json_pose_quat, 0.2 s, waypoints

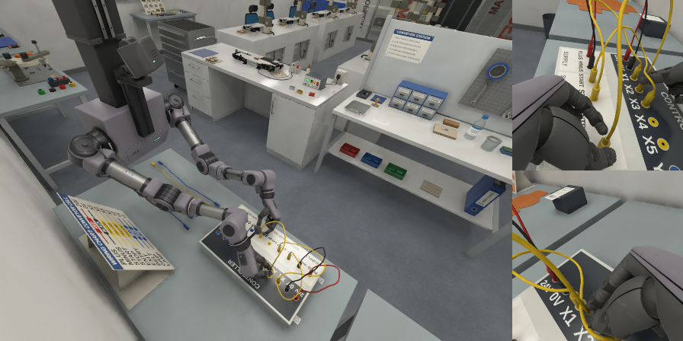R 810 -144 87, 60 40 -69, 39 -90 -18, 0, tips 15 36 126, 21 51 126, 5 45 63, -12 43 56, -28 40 51. L 707 -5 90, -13 -68 -72, -98 1 17, 8, tips 18 -30 125, 22 -61 125, 5 -44 70, -11 -40 62, -27 -38 56. Base. Camera 902 -507 936, -32 65 -68, 87 50 6
{"right": {"position": [0.810, -0.144, 0.087], "rotation": [0.161, -0.908, -0.151, -0.357], "gripper": 0.000, "thumb": [0.015, 0.036, 0.126], "index": [0.021, 0.051, 0.126], "middle": [0.005, 0.045, 0.063], "ring": [-0.012, 0.043, 0.056], "little": [-0.028, 0.040, 0.051]}, "left": {"position": [0.707, -0.005, 0.090], "rotation": [0.318, 0.673, -0.636, 0.201], "gripper": 0.008, "thumb": [0.018, -0.030, 0.125], "index": [0.022, -0.061, 0.125], "middle": [0.005, -0.044, 0.070], "ring": [-0.011, -0.040, 0.062], "little": [-0.027, -0.038, 0.056]}, "base": [0.000, 0.000, 0.000]}

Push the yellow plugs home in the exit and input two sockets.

{"right": {"position": [0.805, -0.143, 0.077], "rotation": [0.161, -0.910, -0.150, -0.350], "thumb": [0.017, 0.057, 0.119], "index": [0.020, 0.034, 0.119], "middle": [0.005, 0.045, 0.064], "ring": [-0.012, 0.042, 0.057], "little": [-0.027, 0.040, 0.051]}, "left": {"position": [0.705, -0.004, 0.089], "gripper": 0.011, "thumb": [0.016, -0.029, 0.125], "index": [0.022, -0.065, 0.126], "middle": [0.005, -0.044, 0.074], "ring": [-0.011, -0.040, 0.065], "little": [-0.027, -0.038, 0.059]}}
